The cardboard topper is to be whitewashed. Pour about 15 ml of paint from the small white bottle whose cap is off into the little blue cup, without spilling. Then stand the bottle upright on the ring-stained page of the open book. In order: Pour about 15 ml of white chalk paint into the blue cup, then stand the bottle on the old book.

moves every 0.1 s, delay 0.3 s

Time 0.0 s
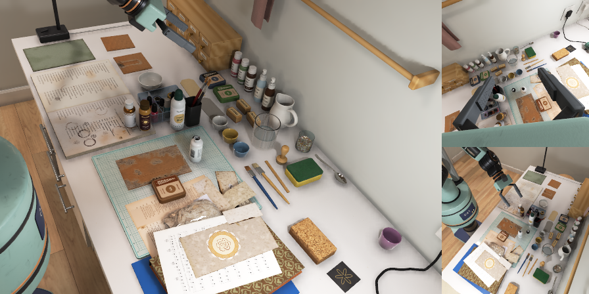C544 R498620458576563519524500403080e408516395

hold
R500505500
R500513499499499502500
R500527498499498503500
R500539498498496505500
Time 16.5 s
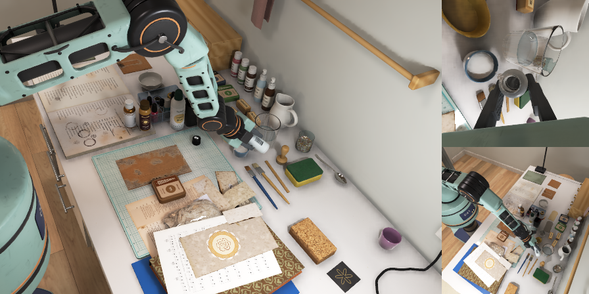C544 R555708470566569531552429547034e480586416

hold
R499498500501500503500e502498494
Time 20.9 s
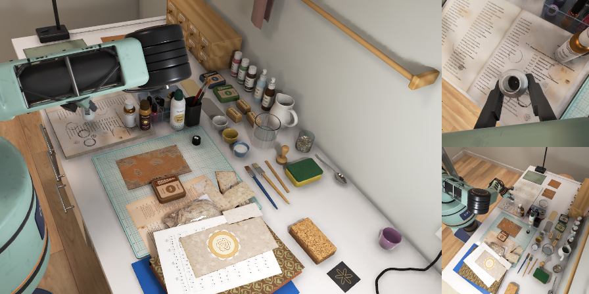C544 R427705489516584552596500471034e485604414

hold
hold
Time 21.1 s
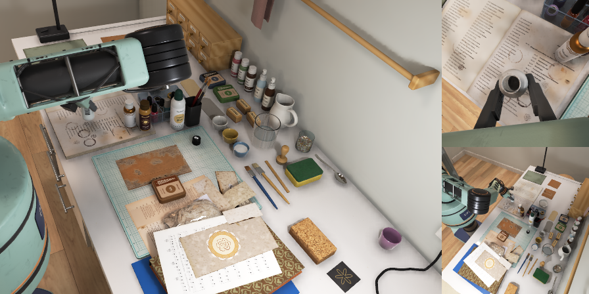C544 R427705489516584552596500471034e485604414

hold
hold
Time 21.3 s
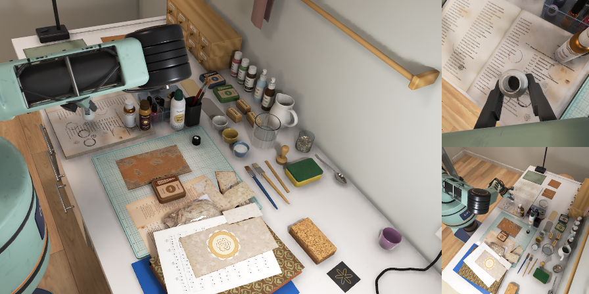C544 R427705489516584552596500471034e485604414

hold
hold
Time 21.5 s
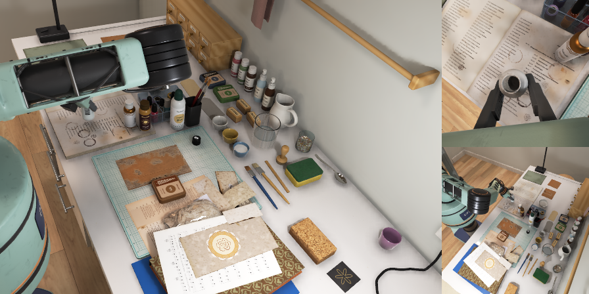C544 R427705489516584552596500471034e485604414

hold
hold
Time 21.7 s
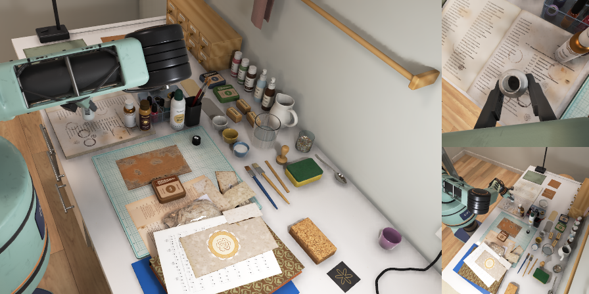C544 R427705489516584552596500471034e485604414

hold
hold
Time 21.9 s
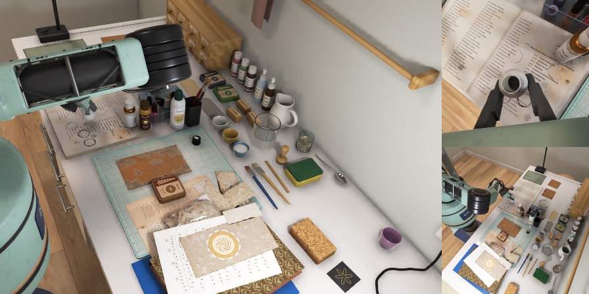C544 R427705489516584552596500471034e485604414

hold
hold
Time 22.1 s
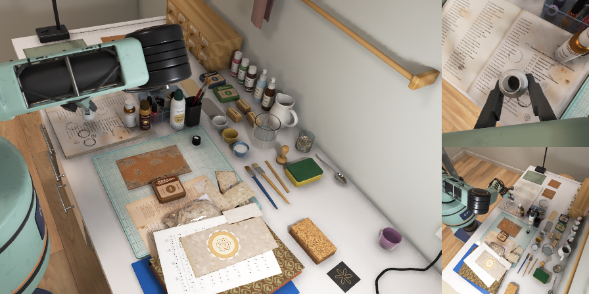C544 R427705489516584552596500471034e485604414

R500505500
R500511500
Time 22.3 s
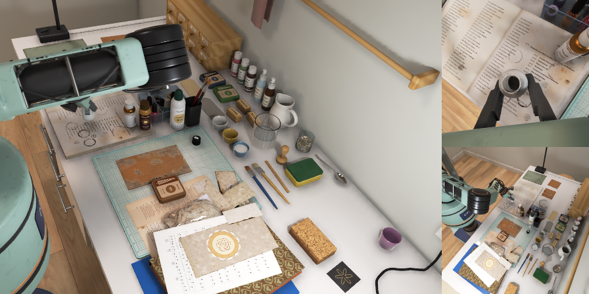C544 R427705489516584552596500471034e485604414

R500515500
R499515500
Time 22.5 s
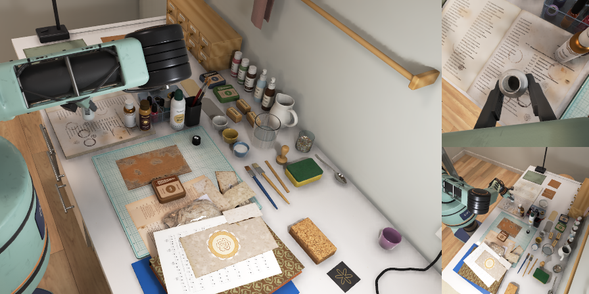C544 R427705489516584552596500471034e485604414

R499511500
R500508500
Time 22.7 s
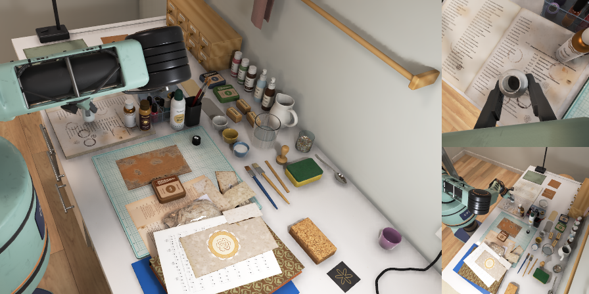C544 R427707489516584552596500471034e485606415

R500504500
hold
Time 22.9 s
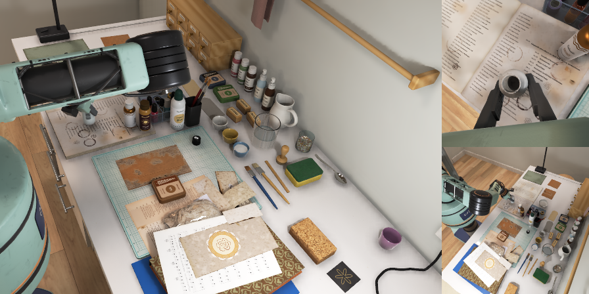C544 R427710489516584552596500471034e485608415

hold
hold
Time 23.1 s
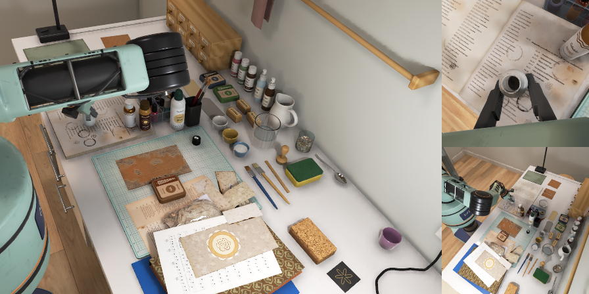C544 R427711489516584551596500471034e485609416

R500501500500500500536
hold
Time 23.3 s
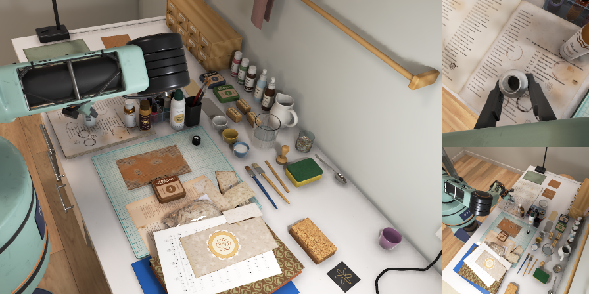C544 R427711489516584552596500471034e485609416

hold
hold
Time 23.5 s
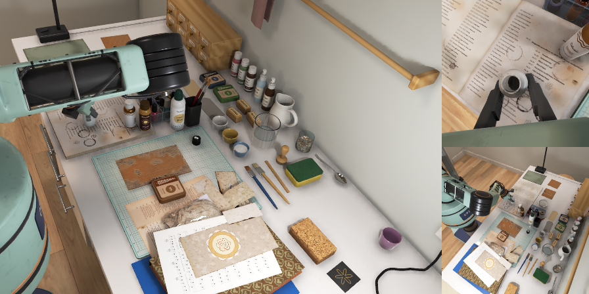C544 R427711489516584552596500471034e485609416

hold
hold
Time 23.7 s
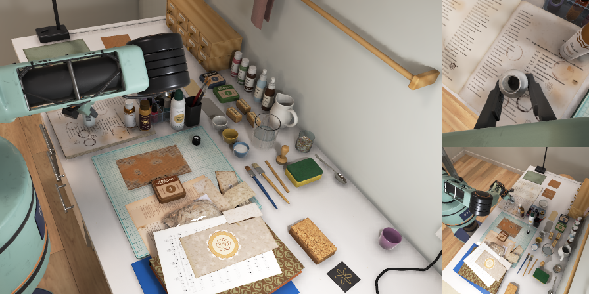C544 R427711489516584552596500471034e485610416

R499499499
hold
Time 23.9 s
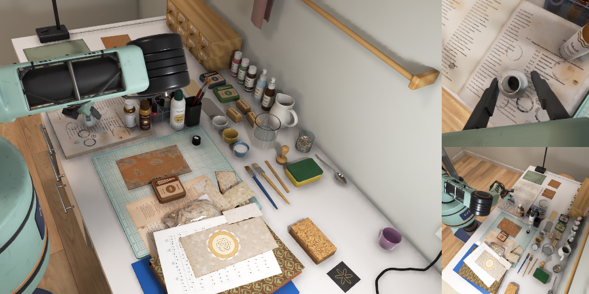C544 R427712489516584552596500471065e485610416

R500497499
R500491498e502497495
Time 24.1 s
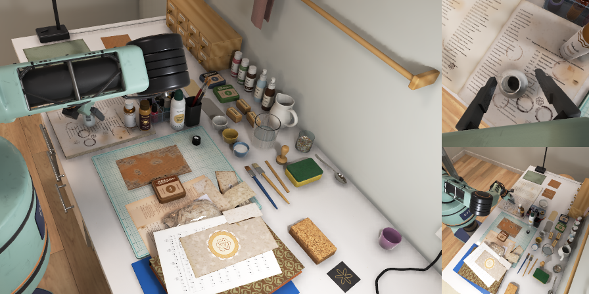C544 R427712489516584552596500471070e485610416

R499483497e502490494
R498474495
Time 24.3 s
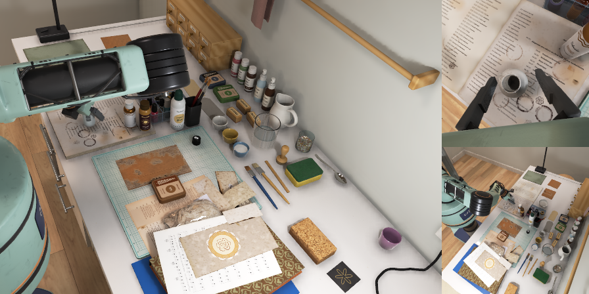C544 R427712489516584552596500471070e485610416

R498465493
R498458493
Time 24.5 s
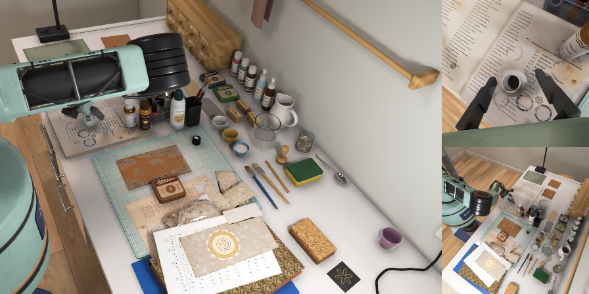C544 R427710489516584552596500471070e485609415

R498455494e499459489
R499454497e497459488
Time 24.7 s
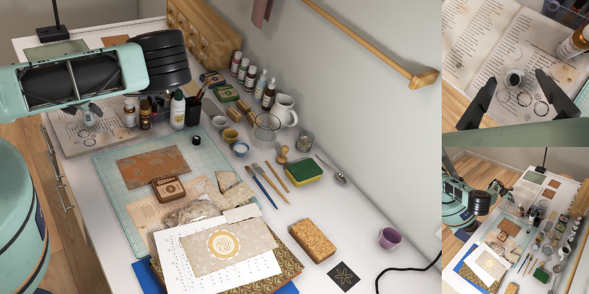C544 R427705488516584552596500471070e485607414

R500457500
R500465501
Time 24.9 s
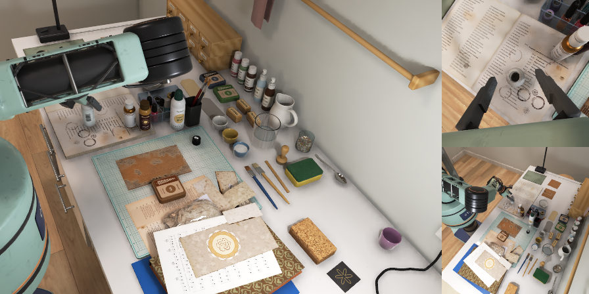C544 R427698487516584552596500471070e485600413

R500475502
R500486501
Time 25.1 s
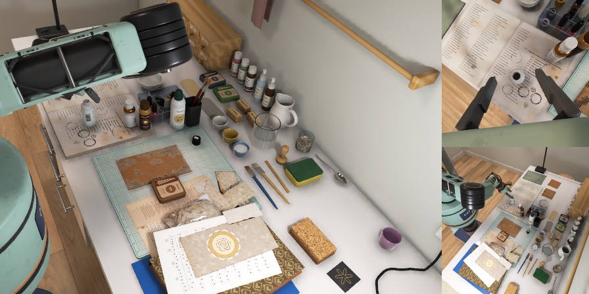C544 R427690486516584552596500471070e485593411

hold
hold
